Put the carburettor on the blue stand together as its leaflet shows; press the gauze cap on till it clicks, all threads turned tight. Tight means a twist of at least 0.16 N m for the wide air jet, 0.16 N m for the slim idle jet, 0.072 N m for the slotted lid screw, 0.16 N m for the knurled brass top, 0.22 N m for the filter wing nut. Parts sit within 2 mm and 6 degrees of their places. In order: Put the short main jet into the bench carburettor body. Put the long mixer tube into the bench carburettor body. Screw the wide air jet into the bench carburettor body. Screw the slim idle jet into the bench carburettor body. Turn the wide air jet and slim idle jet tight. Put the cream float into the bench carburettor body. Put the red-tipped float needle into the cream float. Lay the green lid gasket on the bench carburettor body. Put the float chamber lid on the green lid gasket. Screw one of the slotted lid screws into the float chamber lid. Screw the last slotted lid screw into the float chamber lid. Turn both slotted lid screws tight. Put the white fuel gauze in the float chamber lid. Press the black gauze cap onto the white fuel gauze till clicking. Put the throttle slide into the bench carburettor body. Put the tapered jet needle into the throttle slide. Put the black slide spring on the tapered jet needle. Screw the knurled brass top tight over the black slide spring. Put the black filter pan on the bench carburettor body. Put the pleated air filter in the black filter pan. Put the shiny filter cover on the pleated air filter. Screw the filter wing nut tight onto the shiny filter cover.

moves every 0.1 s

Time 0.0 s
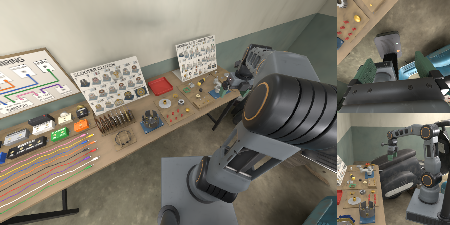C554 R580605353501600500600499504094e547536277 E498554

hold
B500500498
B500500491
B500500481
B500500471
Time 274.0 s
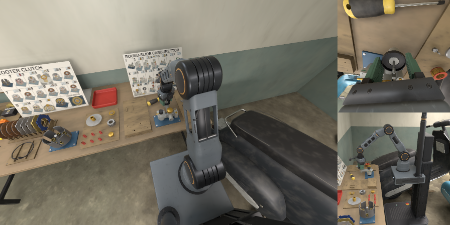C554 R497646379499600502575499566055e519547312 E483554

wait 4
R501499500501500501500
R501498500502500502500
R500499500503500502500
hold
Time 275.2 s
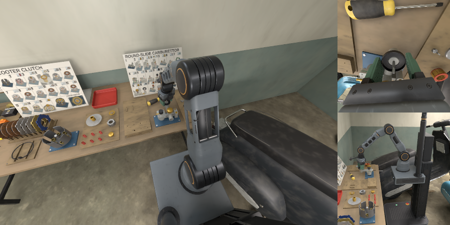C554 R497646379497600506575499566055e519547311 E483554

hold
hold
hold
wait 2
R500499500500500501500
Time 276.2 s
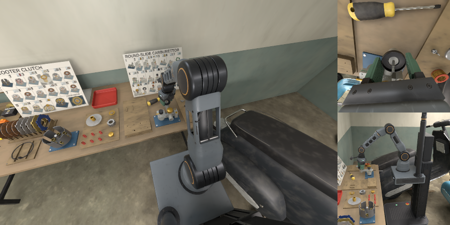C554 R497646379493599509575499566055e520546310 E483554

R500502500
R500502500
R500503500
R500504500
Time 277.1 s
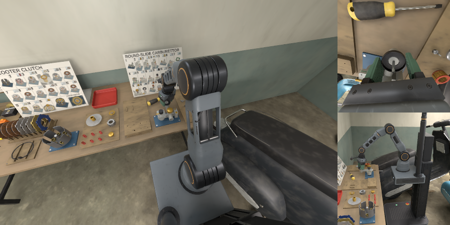C554 R497646379493599509575499566055e520546310 E483554

hold
hold
R499501500
hold
R500502500
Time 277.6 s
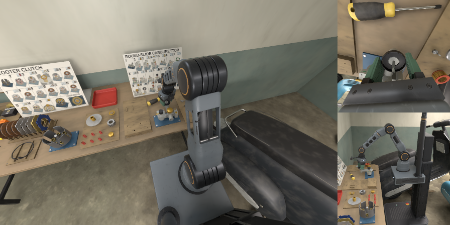C554 R497646379493599510575499566055e520546310 E483554

R500504500501500501500
R500505500
R500499501500500500500
hold
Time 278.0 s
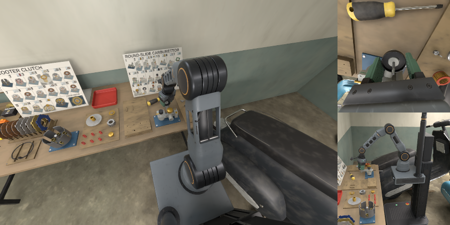C554 R497647379492599510575499566055e520546310 E483554

hold
hold
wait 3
R500500500501500501500
R500500500502500502500
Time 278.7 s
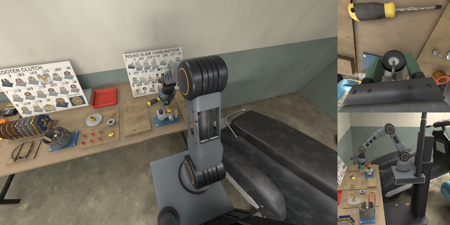C554 R497646379492599510575499566055e520545310 E483554

R500500499503500502500
R500500499503500502500
R500501500
R500502500
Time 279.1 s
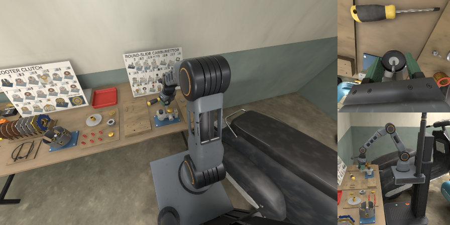C554 R497646379489598514575499566055e521545308 E483554

R500503500500500501500
R500503500
R500503500
R500503500
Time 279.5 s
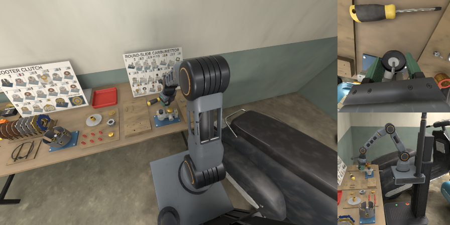C554 R497648379488598514575499566055e521545309 E483554

hold
R500501500
hold
hold
R500501500500500500510
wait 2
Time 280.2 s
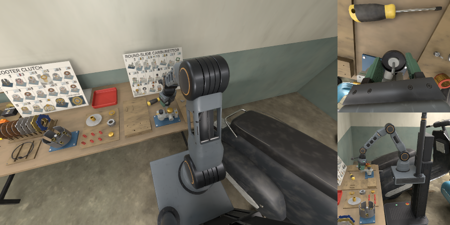C554 R497648379489598514575499566055e521545309 E483554

hold
hold
hold
R500498500
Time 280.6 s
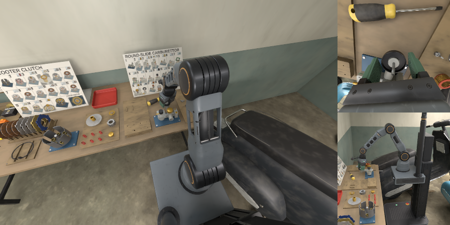C554 R497648379489598514575499566065e521545309 E483554

R500493500
R500490499499500499500
R501491499496500496500
R505486499493501494497
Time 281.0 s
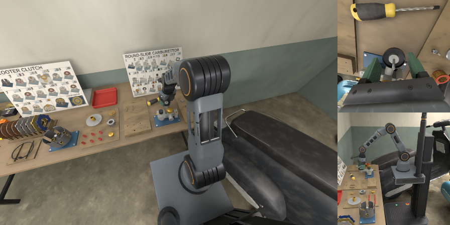C554 R497644379492599510575499566065e521544308 E483554

R513476499491503493500
R526472498492505494500
R541477499496507497500
R551491501499511499500
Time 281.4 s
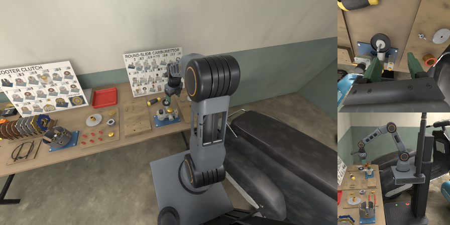C554 R511634378499600502581500559062e524543306 E483554

R555507501500514500500
R557518501499514500500
R558522501499514500500
R556522500500513500500
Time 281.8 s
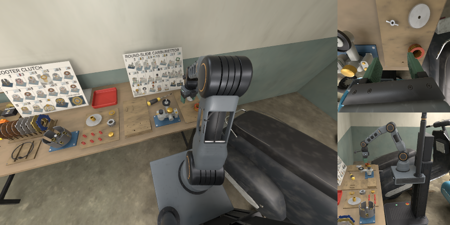C554 R535641379499600501591501540062e532543308 E483554

R554521500500513500500
R545521500500511500500
R530521501501507499500
R515518501501503499500
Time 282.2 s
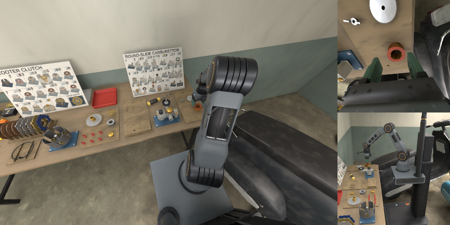C554 R551650378499600502596501528062e539546312 E483554

R505512501
R501506500
R500503500
R500501500
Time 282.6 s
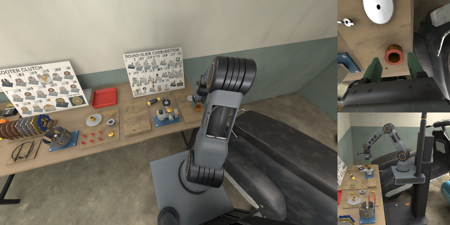C554 R552653379499600502596500528062e540548314 E483554

hold
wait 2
R500503500499501500500
R501507499
R501511499499501499500
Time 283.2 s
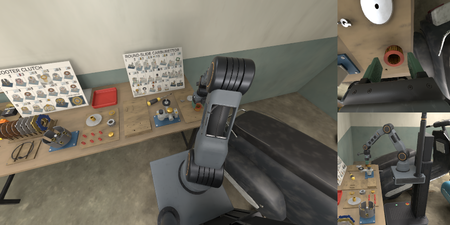C554 R552655378499600501596501527062e540548315 E483554

R501514499
R500513500
R500508500
R500503500
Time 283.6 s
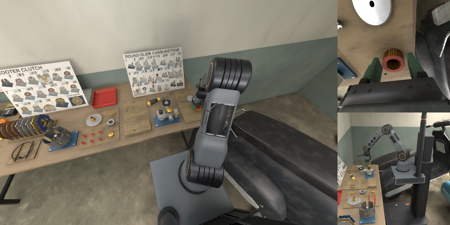C554 R552659378500600501596500527062e541550318 E483554

hold
hold
R500500500500500500474
hold
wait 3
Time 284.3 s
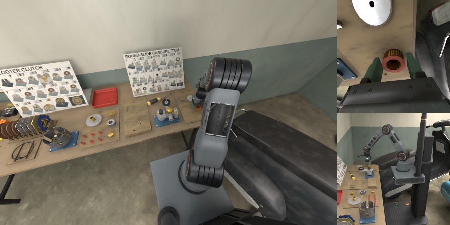C554 R552659378500600501596500527054e541550318 E483554

hold
hold
hold
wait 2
R500496500
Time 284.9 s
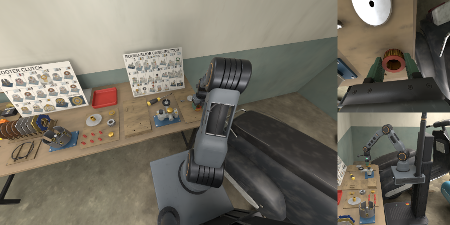C554 R552659378500600501596500527049e541550318 E483554

R499492500
R498488500
R493486500
R479482500
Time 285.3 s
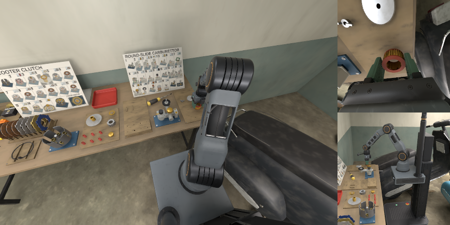C554 R550654378500600501596500526049e539548316 E483554

R464478500
R454473501
R449470501
R446470501
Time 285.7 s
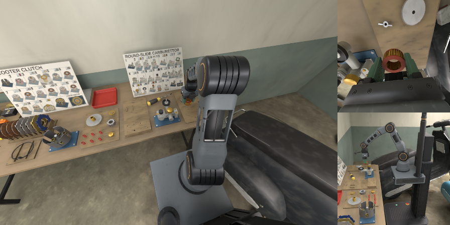C554 R530642379500600501596499527049e532544309 E483554

R445470500
R446470500
R447472500
R448488501
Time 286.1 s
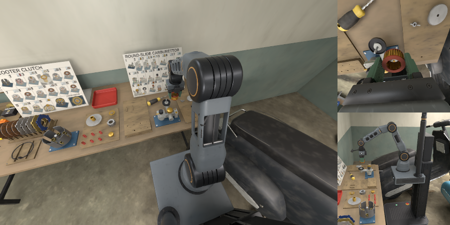C554 R507630379500600501596499526049e525542305 E483554

R453506501
R471521501
R490526500
R500521500
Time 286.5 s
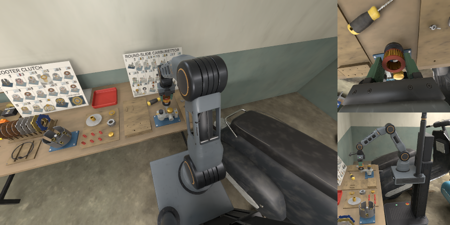C554 R497639379500600501596500527049e520545309 E483554

R501512500
R500504500500500500500
hold
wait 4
R500501500
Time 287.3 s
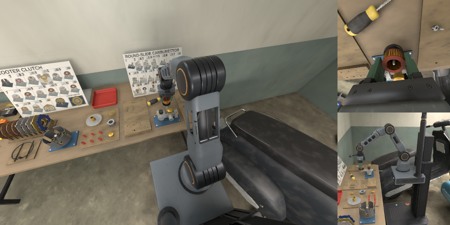C554 R497640379500600501596500526049e519546310 E483554

R500503500
R500504500501500500500
R500504500
R500505500
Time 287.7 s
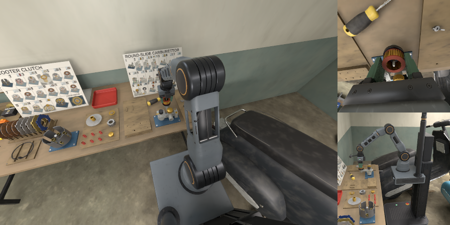C554 R497642379500600502596500527049e519546310 E483554

R500506500
R501505500
R501504500
R500503500
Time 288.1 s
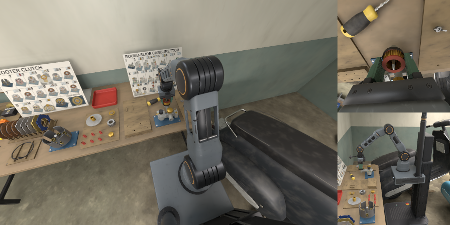C554 R497644379500600502596500527049e519547311 E483554

hold
hold
R500501500500500501510
hold
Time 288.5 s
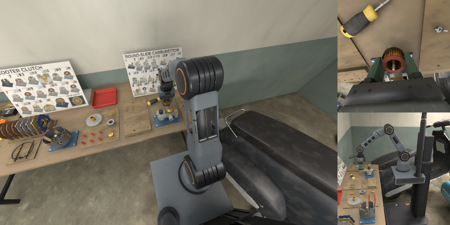C554 R497644379499600501596501527049e519547312 E483554

hold
hold
hold
hold
R500497500
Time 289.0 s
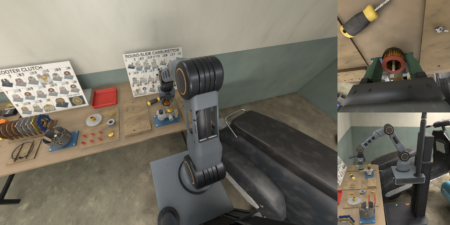C554 R497644379499600501596501527059e519547312 E483554

R500493500
R501488501500500499507
R502485501499500499500
R511481505
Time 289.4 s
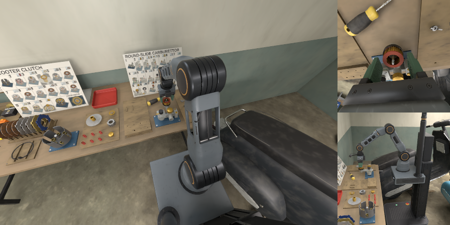C554 R498639379500600501596500527065e520546310 E483554

R525477513
R539484521
R548502526
R551519527
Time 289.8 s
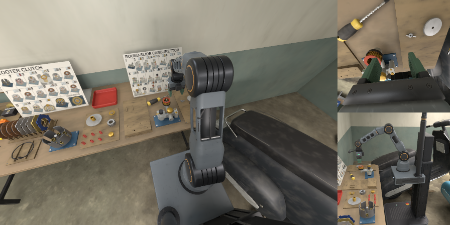C554 R515636389500600500596500526066e525546312 E483554

R552528527
R551531526
R549531526
R541529522
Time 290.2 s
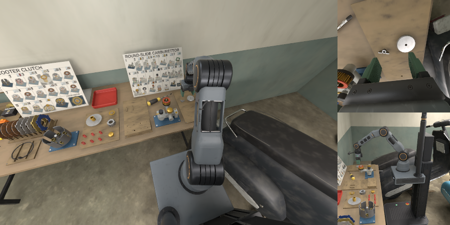C554 R536648399500600500596500526066e533555325 E483554

R530528515
R517523509
R507514504
R501507501
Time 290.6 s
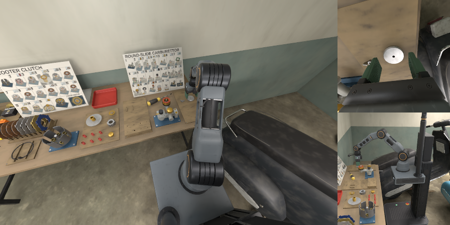C554 R543656403500600500596500527066e537561331 E483554

R499503499500499500500
R499501500500499500500
R500500500
hold
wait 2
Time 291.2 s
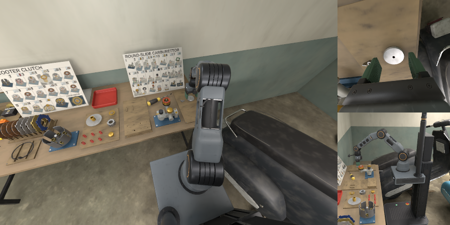C554 R543657403500600500596500527066e537562331 E483554

R500502500
R500506500
R500510499
R500513499
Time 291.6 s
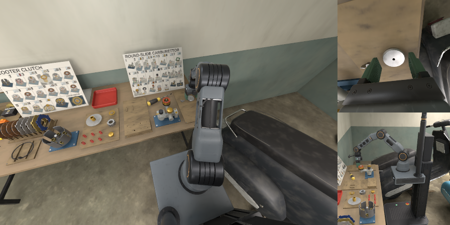C554 R543660402500600500596500527066e537563332 E483554

R500511500
R500507500
hold
hold
R500500500500500500474
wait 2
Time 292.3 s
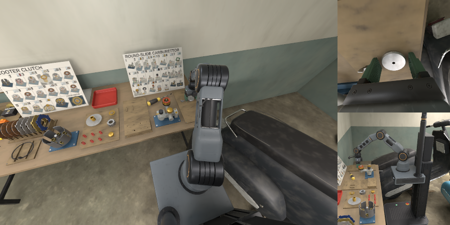C554 R543662402500600500596500527066e537564333 E483554

hold
hold
hold
hold
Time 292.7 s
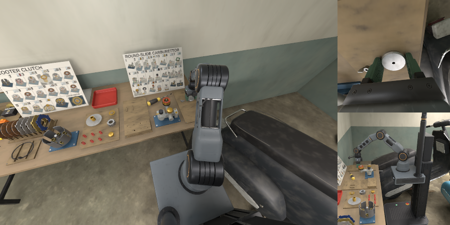C554 R543662402500600500596500527055e537564333 E483554

hold
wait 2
R500496500
R500492500
R499488499
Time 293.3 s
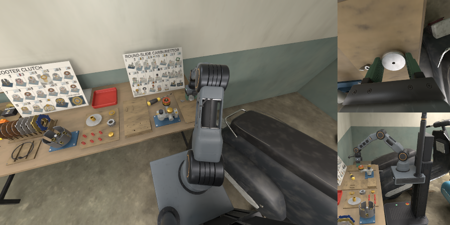C554 R543660402500600500596500527055e537563332 E483554

R495484497
R482476491
R469469485
R459465479
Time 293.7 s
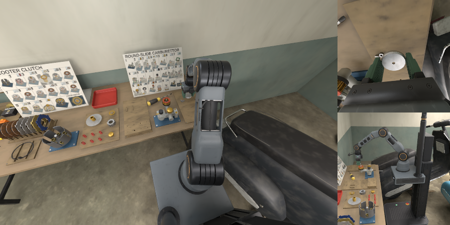C554 R533649398500600501596500527055e533557326 E483554

R454466476
R451466475
R450467475
R450475474
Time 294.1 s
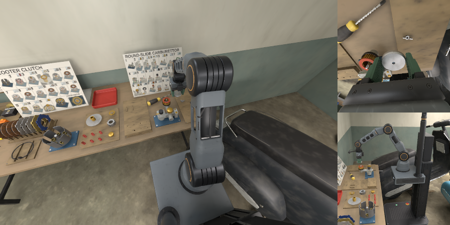C554 R513635387500600501596500527055e526547314 E483554

R451484474
R460497479
R472507486
R486511493
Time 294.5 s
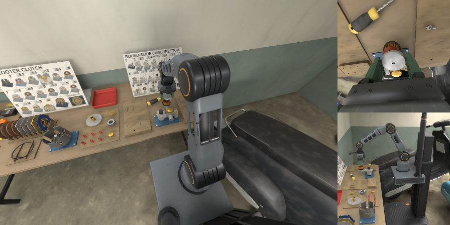C554 R498635379500600501596500527055e521544308 E483554

R495508498
R499504500500500500500
hold
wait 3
R500501500
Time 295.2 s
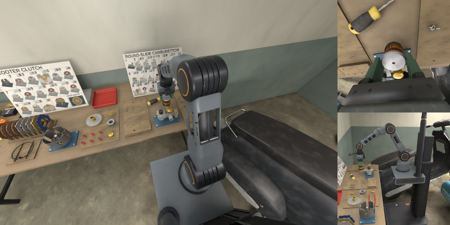C554 R497636379500600501596500527055e520545309 E483554

hold
R501503499
R501504499
R500505499
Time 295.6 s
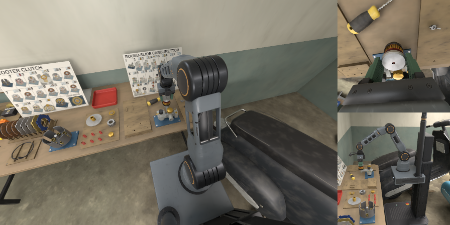C554 R497637379500600501596500527055e520545309 E483554

R500504499
R500504499
R500503500
R500504501
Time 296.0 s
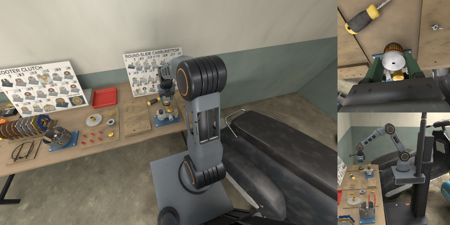C554 R497639378500600501596500527055e520545309 E483554

R500504500
R500504500
R500505500
R500505500
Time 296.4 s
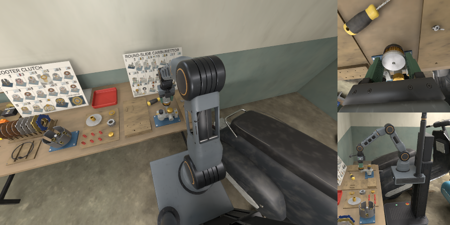C554 R497641379500600501596500527055e519546310 E483554

R500504500
R500502500
hold
hold
R500500500
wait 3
R500500500500500500510
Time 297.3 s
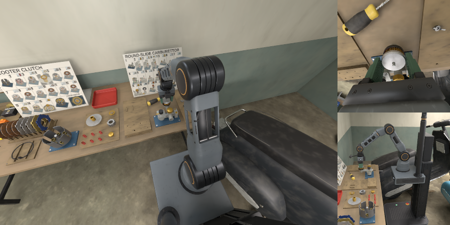C554 R497642379500600501596500527055e519546311 E483554

hold
hold
hold
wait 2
R500499500
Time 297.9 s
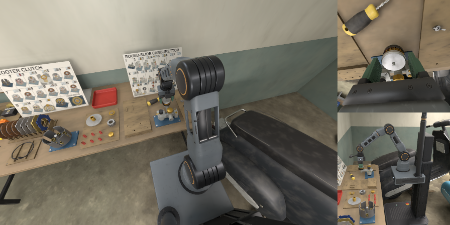C554 R497642379500600501596500527065e519546311 E483554

R500495500
R501490500500500500460
R502487501500500500460
R505484503500496500460
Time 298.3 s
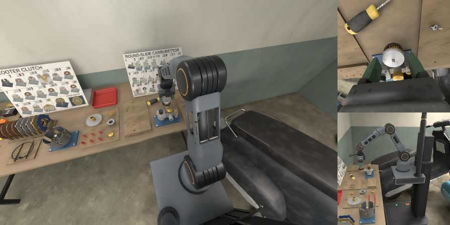C554 R498638379500600501596500527065e520545309 E483554

R513482508500485500500
R521485512500475500460
R525493514500469500465
R526502515500466500500
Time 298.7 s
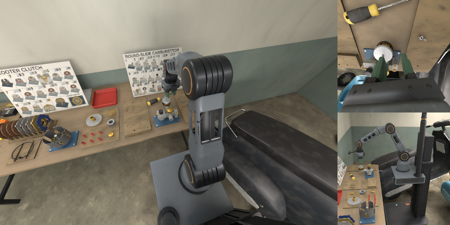C554 R505633383500600501583500556031e523545309 E483554

R528511516501465500500
R529517516501465500500
R527523515500466499500
R525526515500466499500
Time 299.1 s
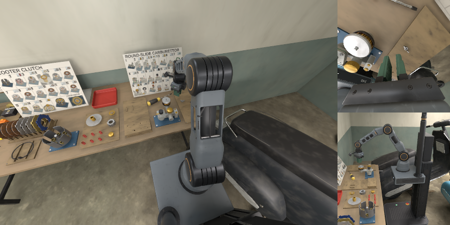C554 R517639390500600501544500590014e526548316 E483554

R524528514501467500500
R521527512501472500500
R515525508501482499500
R508520505501491499500
